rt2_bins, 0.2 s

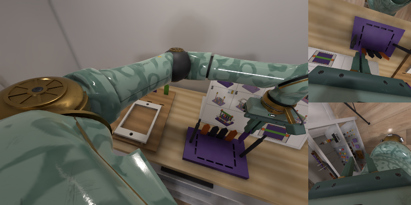R 147 -298 538, 54 37 -76, -69 -32 -65, 34. L 528 70 971, -2 1 -100, -58 81 1, 4. Base. Head 54 47. Camera 115 64 1370, 40 55 -73, 81 -59 0

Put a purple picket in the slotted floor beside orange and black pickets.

0 128 128 128 128 128 128 177 128 129 110 128 128 128 255 128 128 128 128 128
